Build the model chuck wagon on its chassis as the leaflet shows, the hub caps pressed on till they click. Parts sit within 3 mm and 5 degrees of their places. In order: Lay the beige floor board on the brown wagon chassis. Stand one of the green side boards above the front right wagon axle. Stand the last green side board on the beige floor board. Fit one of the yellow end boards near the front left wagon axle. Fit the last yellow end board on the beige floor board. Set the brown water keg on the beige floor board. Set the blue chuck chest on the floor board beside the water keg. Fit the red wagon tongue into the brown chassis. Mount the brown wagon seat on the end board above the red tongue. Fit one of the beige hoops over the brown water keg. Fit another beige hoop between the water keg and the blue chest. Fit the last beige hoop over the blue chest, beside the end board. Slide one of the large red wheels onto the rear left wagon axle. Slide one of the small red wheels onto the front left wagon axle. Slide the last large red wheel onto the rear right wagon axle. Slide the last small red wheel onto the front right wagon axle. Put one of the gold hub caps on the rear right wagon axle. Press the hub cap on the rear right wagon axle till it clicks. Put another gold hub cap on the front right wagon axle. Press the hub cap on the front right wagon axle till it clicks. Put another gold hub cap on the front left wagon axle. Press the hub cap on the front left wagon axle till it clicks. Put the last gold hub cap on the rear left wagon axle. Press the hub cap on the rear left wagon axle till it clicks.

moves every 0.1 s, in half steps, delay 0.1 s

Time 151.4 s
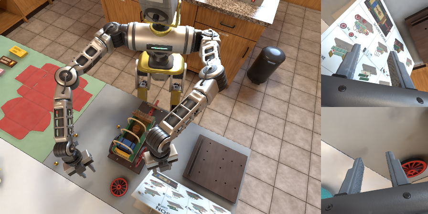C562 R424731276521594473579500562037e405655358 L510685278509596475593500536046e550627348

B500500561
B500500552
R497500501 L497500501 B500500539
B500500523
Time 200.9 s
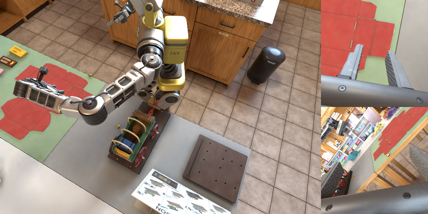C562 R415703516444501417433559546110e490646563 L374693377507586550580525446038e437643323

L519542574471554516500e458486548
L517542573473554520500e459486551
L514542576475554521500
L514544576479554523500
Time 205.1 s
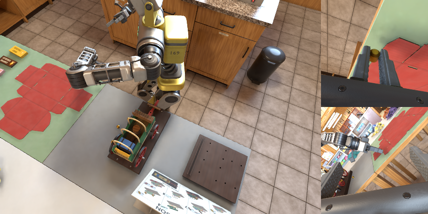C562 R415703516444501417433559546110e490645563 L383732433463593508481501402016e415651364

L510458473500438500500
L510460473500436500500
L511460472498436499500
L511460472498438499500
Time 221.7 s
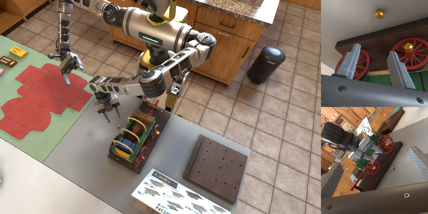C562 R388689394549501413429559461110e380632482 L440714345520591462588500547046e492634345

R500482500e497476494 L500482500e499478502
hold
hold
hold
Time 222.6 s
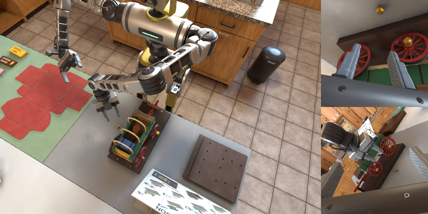C562 R388687394549501413429559461110e379629481 L440715345520591463588500547046e492636345

L499584502e503576511
L499570502e502558513
L500544500e501536510
L500520500e505518503
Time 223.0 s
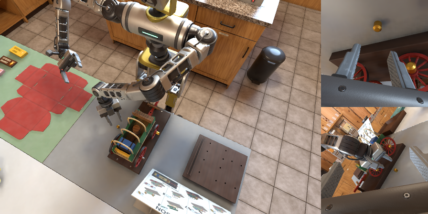C562 R388687394549501413429559461110e379629482 L440730345520591463588500547046e491649348

hold
hold
hold
L498512499
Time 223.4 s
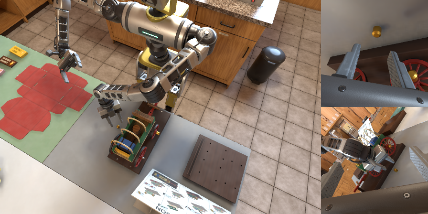C562 R388687394549501413429559461110e379629481 L440732345520591462589500547046e492650348

L498526499e505526507
L500540500e508540511
L501548498e505540516
L500542500
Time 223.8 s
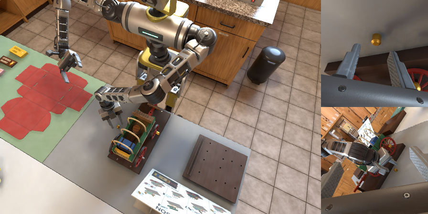C562 R388687394549501413429559461110e379629481 L440740345520591463588500547046e492657351

L500528500
L499514502501502503500
hold
L501500498500500500500
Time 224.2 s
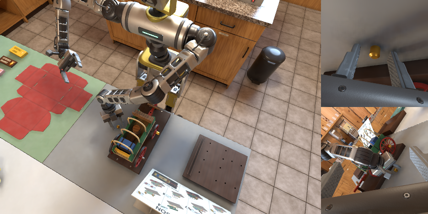C562 R388687394549501413429559461110e379629481 L440744345519591463589501546046e492660352

hold
hold
L499500502500500500462
hold
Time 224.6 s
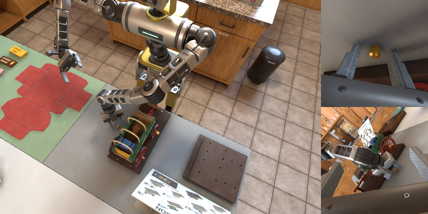C562 R388687394549501413429559461110e379629481 L440744345519591463589501546037e492660352

hold
hold
L500498500
L500492500
L501486498
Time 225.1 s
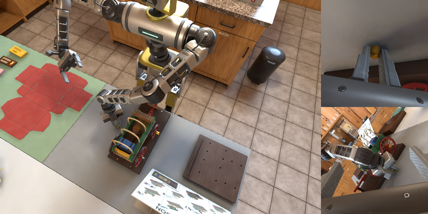C562 R388687394549501413429559461110e379629481 L440743345519591463589501546016e492659352

L501474498
L500464500
L500458500
L500456500
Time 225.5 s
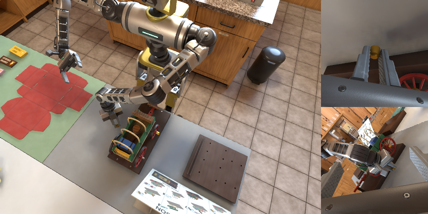C562 R388687394549501413429559461110e379629481 L440737345519591463589501546016e493655349

L500456500
L500454500
L500444500504498505500
L500432500509498509500
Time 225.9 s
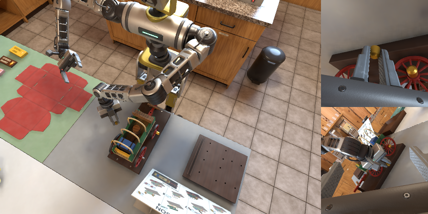C562 R388687394549501413429559461110e379629481 L440727345518591463589501546016e494648344

L501412498515496515500
L504396497519494519500
L508386493524492522500
L514384487525492525500
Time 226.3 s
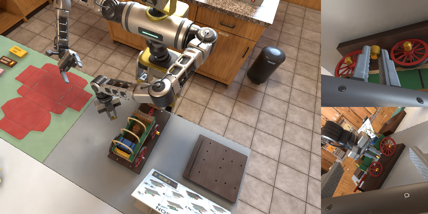C562 R388687394549501413429559461110e379629481 L441706345507597475586507550016e506636334

L522386476524494527500
L532392465524494527500
L545406454526492528500
L556422444526492528500
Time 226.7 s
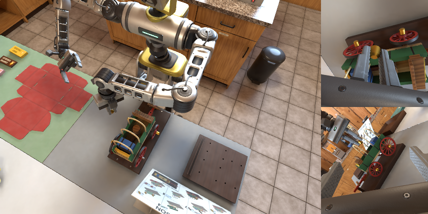C562 R388687394549501413429559461110e379629481 L447681339487599493581515556016e528629325

L567446432523494529500
L572470425521494528500
L575496420523492529500
L573520419522492530500
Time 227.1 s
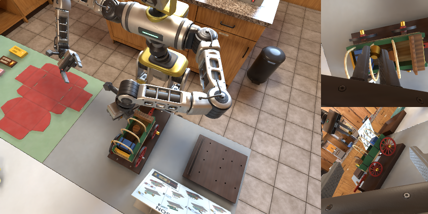C562 R388687394549501413429559461110e379629481 L462671324465593509574522564016e555634324

L570542422521492529500
L567558427521492529500
L559572434520492531500
L550582441520492531500
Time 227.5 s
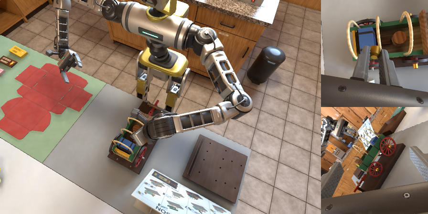C562 R388687394549501413429559461110e379629481 L477681307444580520564527572016e573646330

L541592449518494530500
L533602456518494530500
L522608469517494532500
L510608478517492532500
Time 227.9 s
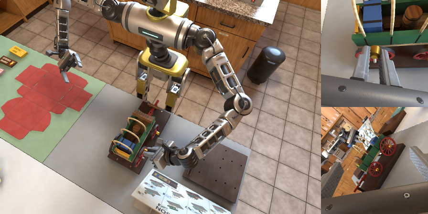C562 R388687394549501413429559461110e379629481 L486702296426561528553530579016e574660335

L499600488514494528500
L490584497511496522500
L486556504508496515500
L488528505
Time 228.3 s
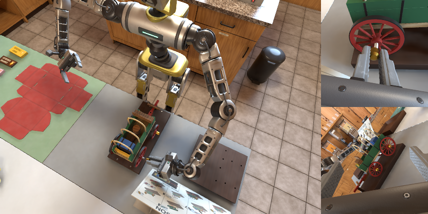C562 R388687394549501413429559461110e379629481 L486722294414541530544531584006e563673338

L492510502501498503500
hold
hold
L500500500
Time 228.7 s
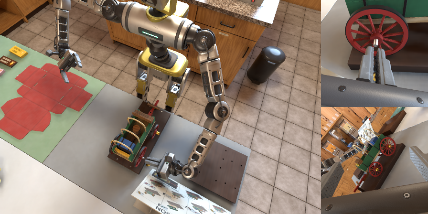C562 R388687394549501413429559461110e379629481 L484724295413539529542531585006e562674338

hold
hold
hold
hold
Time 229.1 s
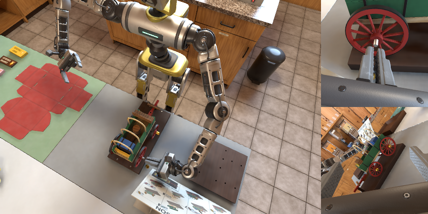C562 R388687394549501413429559461110e379629481 L484724295413539529542531585006e562674338

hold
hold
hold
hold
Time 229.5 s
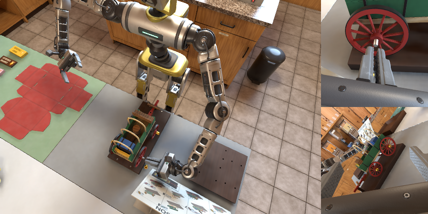C562 R388687394549501413429559461110e379629481 L484724295413539529542531585006e562674338

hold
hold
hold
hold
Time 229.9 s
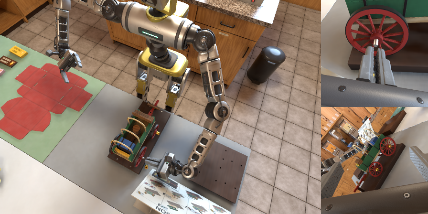C562 R388687394549501413429559461110e379629481 L484724295413539529542531585006e562674338

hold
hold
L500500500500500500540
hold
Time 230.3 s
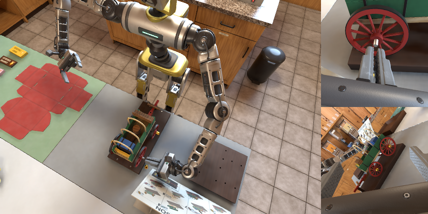C562 R388687394549501413429559461110e379629481 L484724295413539529542531585007e562674338

hold
hold
hold
hold
L504498497500496500500
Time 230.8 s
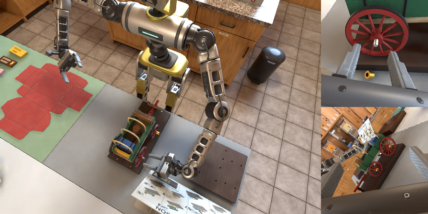C562 R388687394549501413429559461110e379629481 L484724295413539529542531585046e562674338

L510494494499490497500
L514488492499478490500
L514484487497464485500
L512482486495452479500
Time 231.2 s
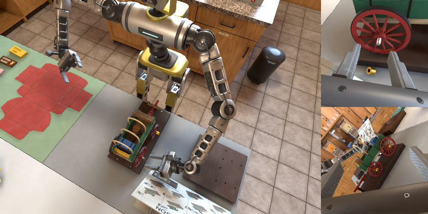C562 R388687394549501413429559461110e379629481 L487722293412545513529530591046e574672341

L510480485497448476500
L506482489501454482500
L505486491502464488500
L505488491502468488500
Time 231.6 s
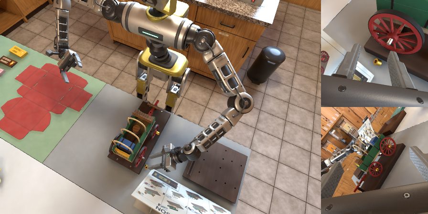C562 R388687394549501413429559461110e379629481 L488718290420558484502528596046e585661342

L505488491502470488532e505440478
L506490494504472488500e502452483
L506490497506474489500e500474491
L506492497506474489500e501492498
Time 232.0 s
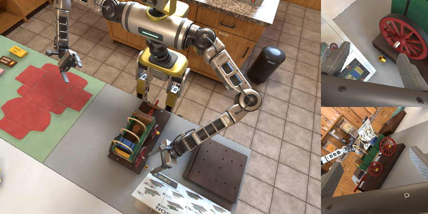C562 R388687394549501413429559461110e379629481 L489716289430565470484527595078e586652338

L506492494505474491500
L507490495506470489500
L510486494510456485500
L514478492514444483500e477506488
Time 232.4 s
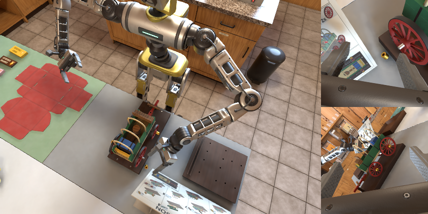C562 R388687394549501413429559461110e379629481 L491713288445573458463524590078e585654338

L515476492517440482500
L514476496518440483500
L513478500520440484500
L512476504521442486500
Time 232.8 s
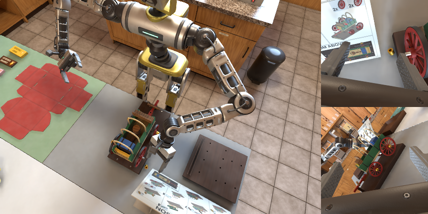C562 R388687394549501413429559461110e379629481 L494708287477584451429520568078e576654334

L509476505524442490500
L506478506524440493500
L502480508525440495500
L498484512526442498500
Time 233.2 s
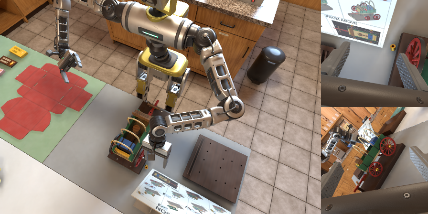C562 R388687394549501413429559461110e379629481 L495703289501593463407514533078e564654329

L492494514524442502500
L487506516523442503500e456502492
L487516516524442506500
L488522514522442510500
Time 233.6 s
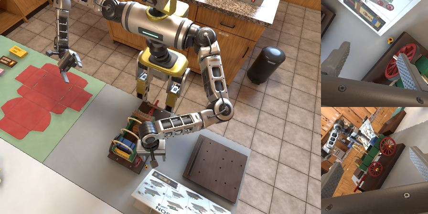C562 R388687394549501413429559461110e379629481 L493703292510598484401509491078e555655327

L487526511520442513500
L488526509519442515500
L488526509518442517500
L489526508516442520500
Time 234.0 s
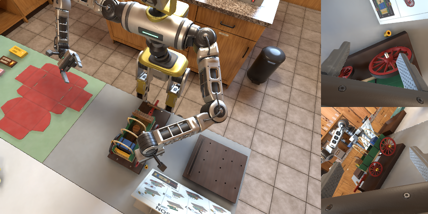C562 R388687394549501413429559461110e379629481 L490709294502600502414503449078e552659328

L488526505514442521500
L489530503509444521500
L487542502507448520500
L487554502505460516500
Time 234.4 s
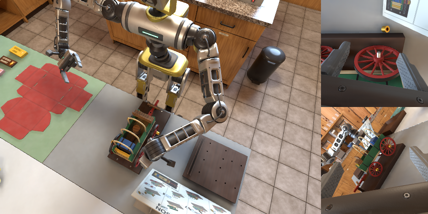C562 R388687394549501413429559461110e379629481 L488717295483598507443496418078e556666332

L490570501503474511500
L495574502502486505500
L496558503
L499534502
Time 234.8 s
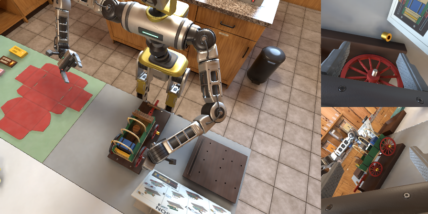C562 R388687394549501413429559461110e379629481 L486731296477597507454495411078e556672335

hold
L500502500
hold
hold
L500506500497500501503
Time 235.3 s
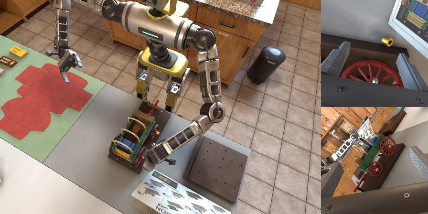C562 R388687394549501413429559461110e379629481 L486733296477597506454495411078e556672336

L499514502496498500500
L501518503
L499518502498498499500
L500520500498498499500
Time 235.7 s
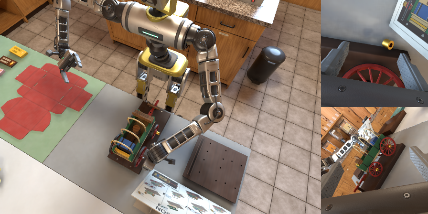C562 R388687394549501413429559461110e379629481 L486736296478597504455493411081e556674336

L500524500
L500524500
L500524500
L500518500
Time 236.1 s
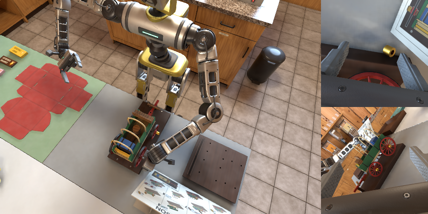C562 R388687394549501413429559461110e379629481 L486741296478597503455493411081e555675337

L500514500
L500510500
L500506500
hold
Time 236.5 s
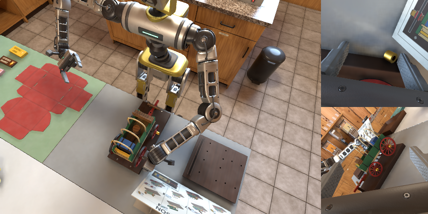C562 R388687394549501413429559461110e379629481 L486744296478597503455493411081e554676338

hold
L500500500500500500497
L500500500500500500496
L500500500500500500497
hold
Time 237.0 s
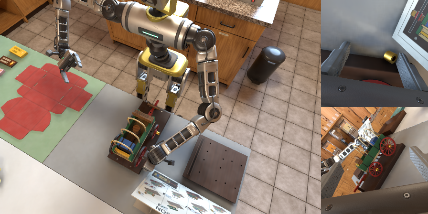C562 R388687394549501413429559461110e379629481 L486744296478597503455493411075e554676338

L500500500500500500497
hold
L500500500500500500497
hold
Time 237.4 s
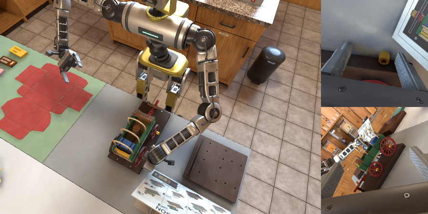C562 R388687394549501413429559461110e379629481 L486744296478597503455493411069e554676338

L500500500500500500497
hold
L500500500500500500497
hold
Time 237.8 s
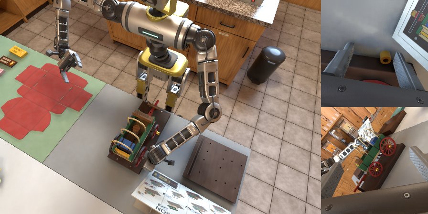C562 R388687394549501413429559461110e379629481 L486744296478597503455493411063e554676338

L500500500500500500497
hold
L500500500500500500497
hold
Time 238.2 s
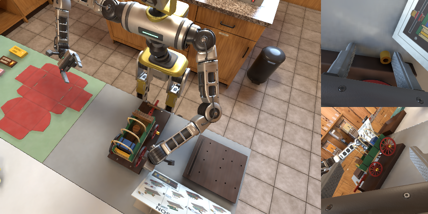C562 R388687394549501413429559461110e379629481 L486744296478597503455493411057e554676338

L500500500500500500497
hold
L500500500500500500497
hold
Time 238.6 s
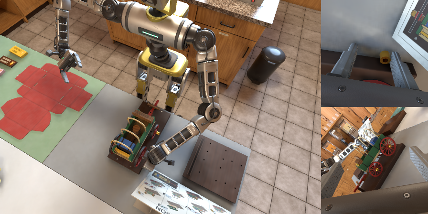C562 R388687394549501413429559461110e379629481 L486744296478597503455493411051e554676338

L500500500500500500497
hold
L500500500500500500497
hold
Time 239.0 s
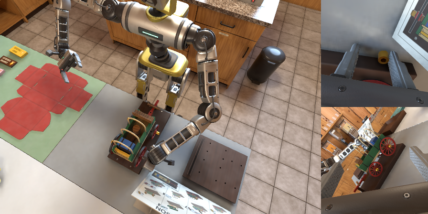C562 R388687394549501413429559461110e379629481 L486744296478597503455493411045e554676338

L500500500500500500497
hold
L500500500500500500497
hold
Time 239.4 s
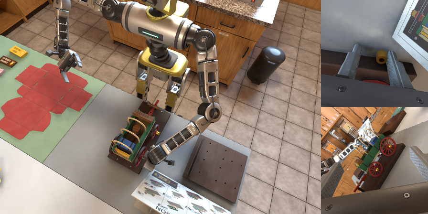C562 R388687394549501413429559461110e379629481 L486744296478597503455493411039e554676338

L500500500500500500497
hold
L500500500500500500497
hold
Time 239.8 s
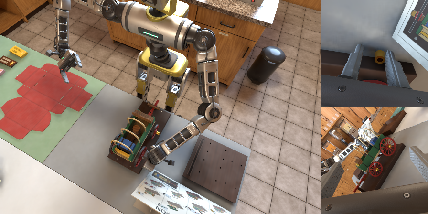C562 R388687394549501413429559461110e379629481 L486744296478597503455493411033e554676338

L500500500500500500497
hold
L500500500500500500497
hold
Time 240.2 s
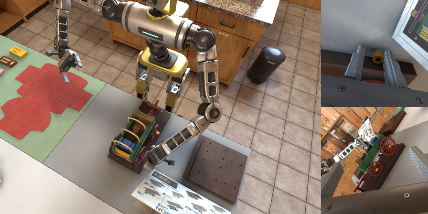C562 R388687394549501413429559461110e379629481 L486744296478597503455493411027e554676338

L500500500500500500497
hold
L500500500500500500497
hold
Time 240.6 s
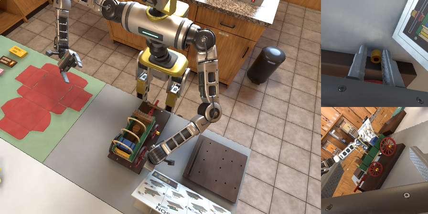C562 R388687394549501413429559461110e379629481 L486744296478597503455493411021e554676338

L500500500500500500497
hold
L500500500500500500497
hold
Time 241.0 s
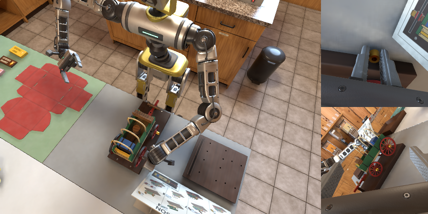C562 R388687394549501413429559461110e379629481 L486744296478597503455493411016e554676338

hold
hold
L502494501500500500492
L505486503
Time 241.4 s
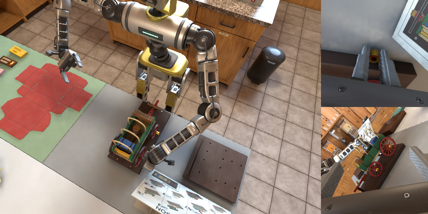C562 R388687394549501413429559461110e379629481 L486743296478597503455493411015e554676338

L510474503
L514464503499502502500
L517458507497510505500
L522456510495522509500
